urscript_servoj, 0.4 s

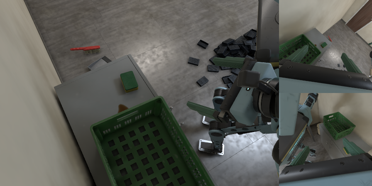R joints 120 29 -38 102 -56 89 -28, 385 -55 467, -18 79 -59, 91 36 20, 110. L joints 27 98 64 112 -61 89 30, 367 376 507, 70 -37 -62, -29 -93 22, 110. Torso joints 385. Camera 449 648 930, 12 -44 -89, -96 -27 1
servoj([2.0892, 0.5125, -0.6562, 1.7809, -0.9695, 1.5529, -0.4871]) # right
rq_move(0) # right
servoj([0.4710, 1.7162, 1.1100, 1.9552, -1.0706, 1.5549, 0.5223]) # left
rq_move(0) # left
set_torso([0.385])

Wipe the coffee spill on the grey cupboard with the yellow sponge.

servoj([2.0882, 0.5130, -0.6564, 1.7810, -0.9697, 1.5527, -0.4877]) # right
servoj([0.6224, 1.7044, 0.9248, 1.9717, -1.0850, 1.5215, 0.5461]) # left
